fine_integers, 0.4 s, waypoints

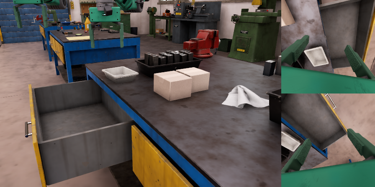R 326 -237 536, 0 0 -100, 0 -100 0, 104. L 466 106 466, 0 0 -100, 0 -100 0, 104. Base. Camera 1379 225 603, -93 1 -36, 2 100 -1
32612,-23697,53568,31414,2,0,10400,46560,10571,46626,31412,-2,0,10400,0,0,0

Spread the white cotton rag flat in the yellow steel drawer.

32622,-23673,53566,31416,0,2,10400,48365,16894,46535,31412,-2,2,9100,0,3,-5
